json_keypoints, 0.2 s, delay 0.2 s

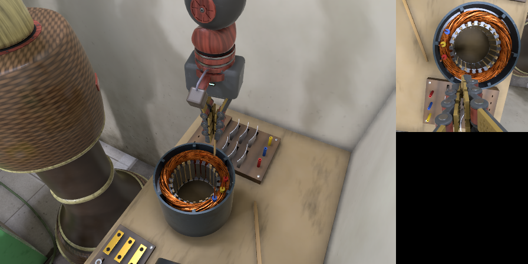R 459 -364 257, 0 1 -100, -81 59 0, 2. Camera 335 -710 684, 16 63 -76, 95 -29 -4
{"arm": {"points": [458.4, -365.2, 376.8, 467.8, -370.3, 256.8, 450.0, -357.4, 256.9]}}

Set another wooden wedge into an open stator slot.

{"arm": {"points": [447.9, -420.1, 333.9, 456.6, -425.0, 213.9, 439.7, -414.3, 213.9]}}
